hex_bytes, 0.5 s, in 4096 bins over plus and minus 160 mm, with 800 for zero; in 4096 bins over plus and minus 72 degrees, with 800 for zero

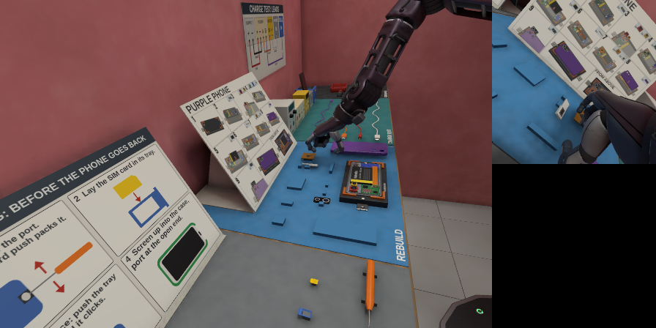R 195 361 728, 0 100 0, -92 0 39, 32, tips 13 9 91, 13 70 91, 5 36 63, -9 33 55, -18 33 50. Base. Camera 1201, -5 45 89, 99 12 0

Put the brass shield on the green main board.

69CA718938048018069E68008008007FA7EF7F980080080080380380C800800800800800800
